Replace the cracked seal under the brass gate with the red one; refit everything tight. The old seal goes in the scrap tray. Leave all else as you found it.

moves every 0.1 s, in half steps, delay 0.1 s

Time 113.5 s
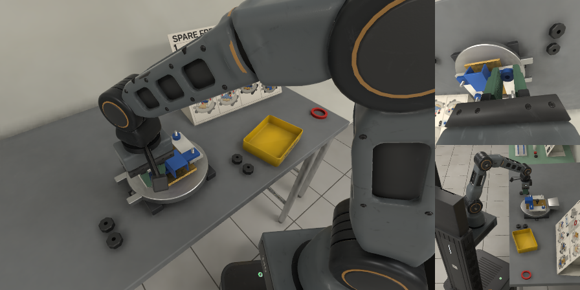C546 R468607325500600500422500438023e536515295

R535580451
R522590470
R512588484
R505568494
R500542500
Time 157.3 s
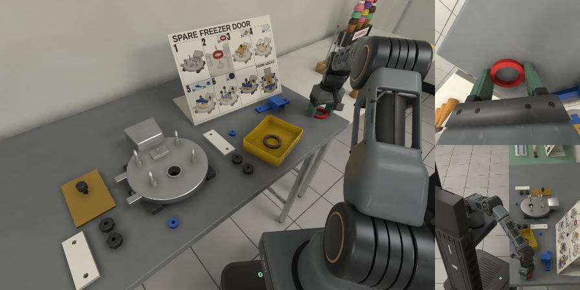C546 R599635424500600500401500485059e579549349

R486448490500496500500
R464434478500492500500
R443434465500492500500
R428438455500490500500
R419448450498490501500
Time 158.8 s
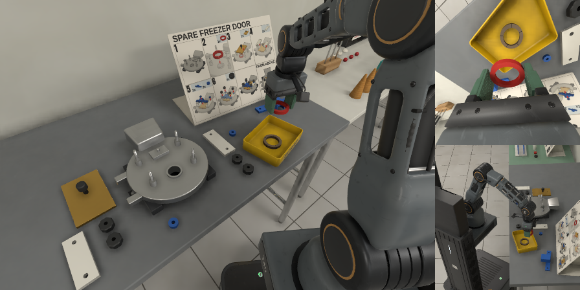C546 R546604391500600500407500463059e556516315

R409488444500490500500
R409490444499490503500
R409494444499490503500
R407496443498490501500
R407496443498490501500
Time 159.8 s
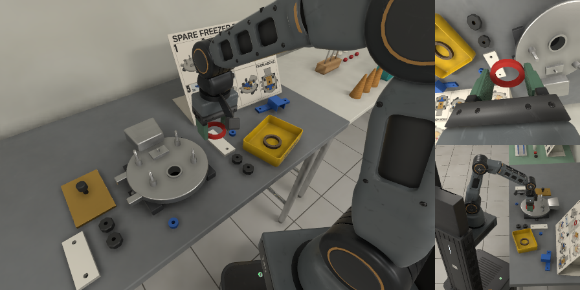C546 R498602360500600500415501447059e546513301

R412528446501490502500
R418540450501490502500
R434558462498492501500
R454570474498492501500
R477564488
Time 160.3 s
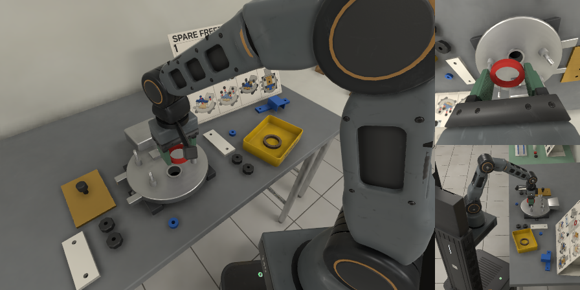C546 R476611347501600500420501439059e535517303

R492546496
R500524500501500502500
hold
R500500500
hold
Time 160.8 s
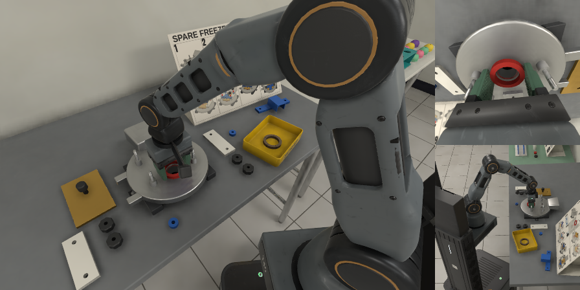C546 R474621345500600500422500438059e529520306

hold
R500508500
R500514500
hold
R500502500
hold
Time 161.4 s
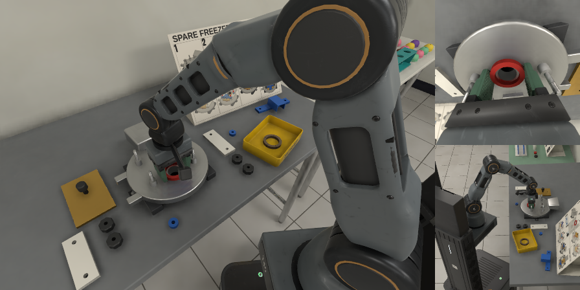C546 R474623345500600500422500438059e529520307

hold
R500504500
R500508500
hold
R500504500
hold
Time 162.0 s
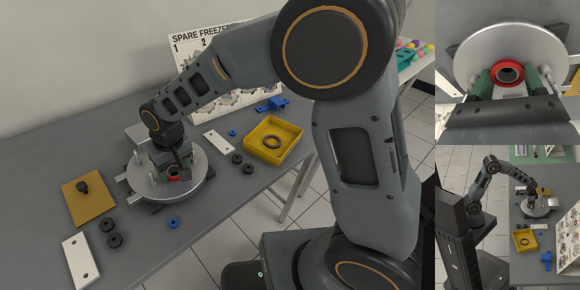C546 R474624345500600500422500438059e528520307

hold
R500502500500500500515
R500500500500500500513
hold
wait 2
R498494501
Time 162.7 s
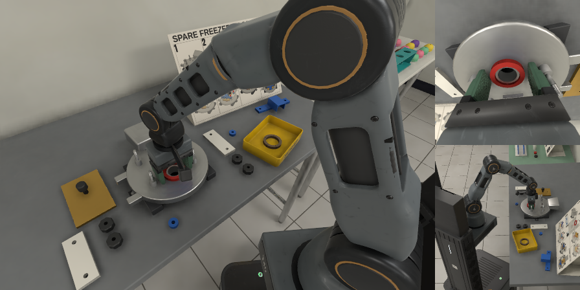C546 R474624345500600500422500438072e528520307

R499472498
R497446499500494500500
R484424496500470500500
R464414492500446500465
R435430487500436500500
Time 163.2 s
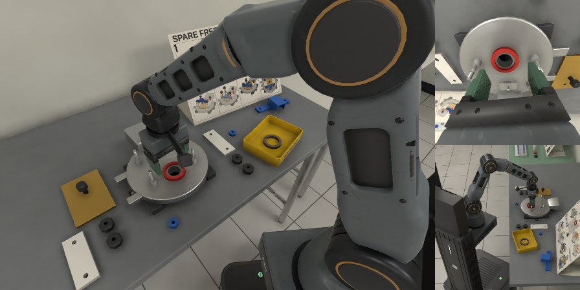C546 R471611344500600500432500427072e532518304

R411456484499432498500
R398484481499432498500
R395502480500432500500
R395516480500432500500
R395526480500432500500
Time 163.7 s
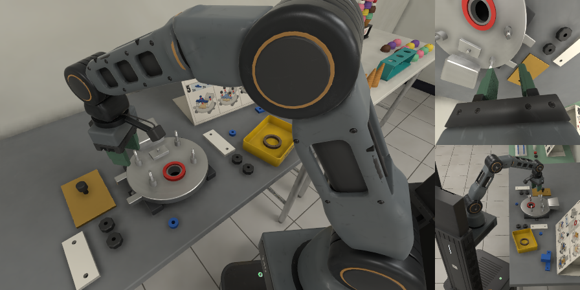C546 R449603340501600500482500402041e521524304

R398534481500434500500
R402540482501434502500
R409552484499436503500
R422556486499442503500
R451552492501458502500
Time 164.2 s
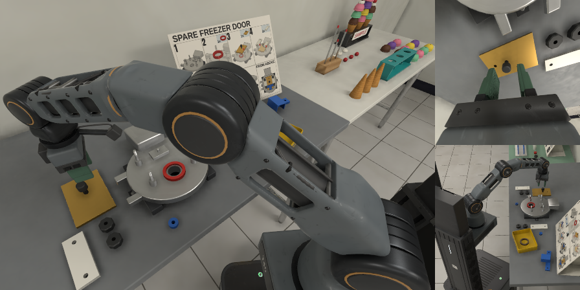C546 R421614335501600499548499413037e500543307

R478540496501476502500
R494522500
R498508501500498500500
hold
hold
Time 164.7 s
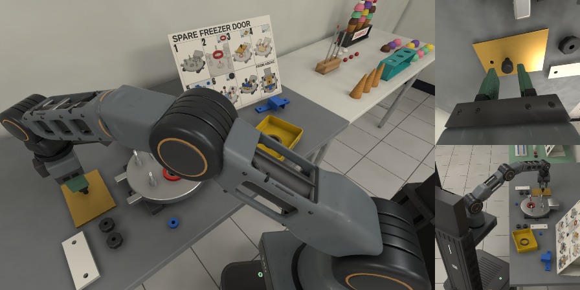C546 R416621334501600500562499422037e494553307

hold
R501518502
R501536502
R501544502
R500536500501500502500
R502522499
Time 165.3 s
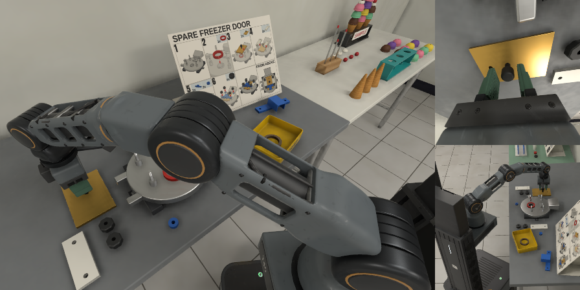C546 R416627334501600500562499422037e493555308

hold
hold
R500498500500500500464
hold
hold
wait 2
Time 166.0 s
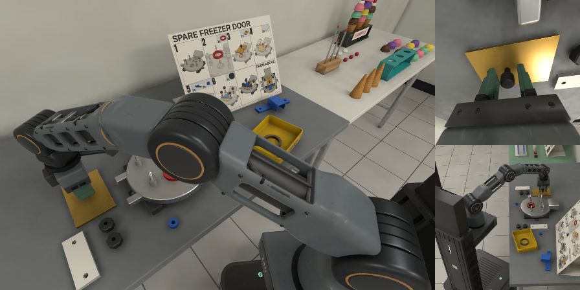C546 R416630334500600500562500422037e493555308

hold
hold
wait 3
R500476500
R503450501
R512416505
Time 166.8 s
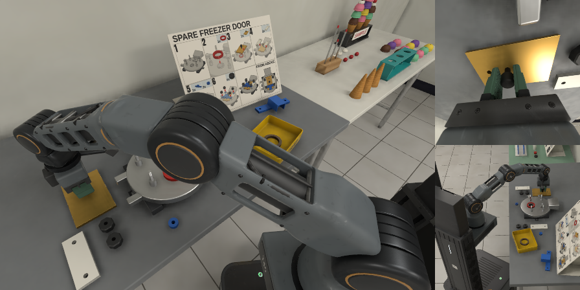C546 R416630334500600500562500422024e494555308

R526398511
R545404517
R564422524
R578440528
R585452532
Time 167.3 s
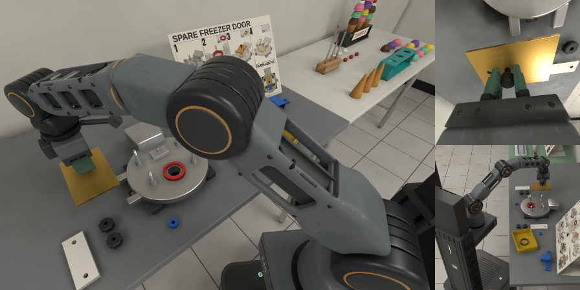C546 R423609337500600500562500422024e503540307

R590464535
R593472538
R595480538
R595490536
R590500535
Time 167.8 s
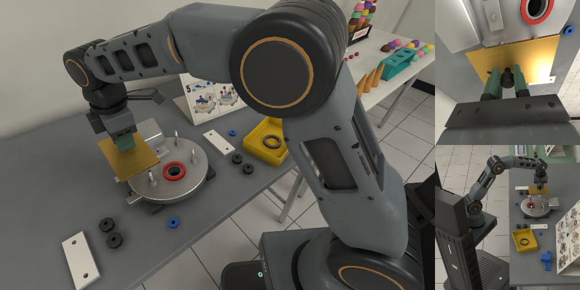C546 R449600347500600500562500422024e521525307

R579510532
R553518521
R526520509
R507510502
R502500499
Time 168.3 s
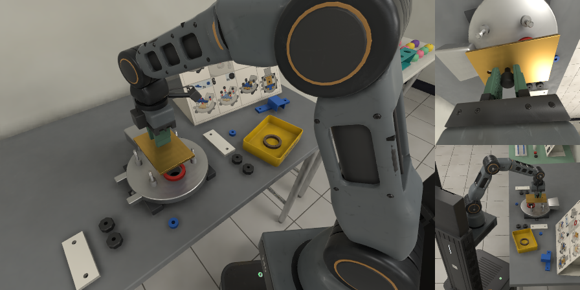C546 R466603354500600500562500422024e530520307

hold
hold
R502512499
R502530499
R500538500
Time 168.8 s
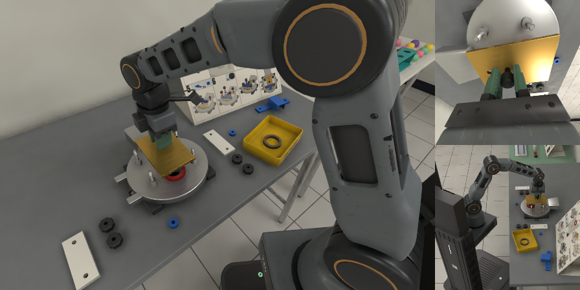C546 R467607354500600500562500422024e529520308

R500532500
R502522499
R502512499
hold
hold
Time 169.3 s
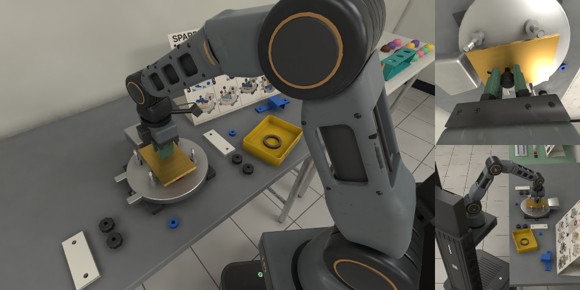C546 R467615354500600500562500422024e526522310

R500494500
hold
R500496500
R500502500
R500508500
R502506499
hold
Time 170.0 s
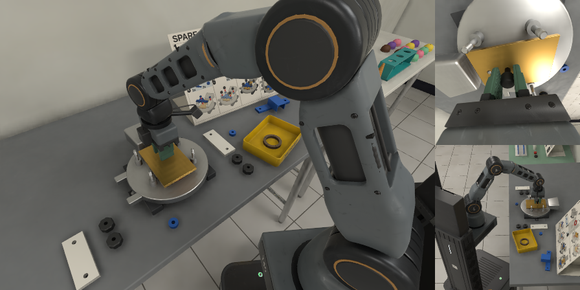C546 R466616354500600500562500422024e526523310

hold
R502502499500500500515
R502500499502500499513
hold
R500500500500500500500
hold
R500496500500500500519
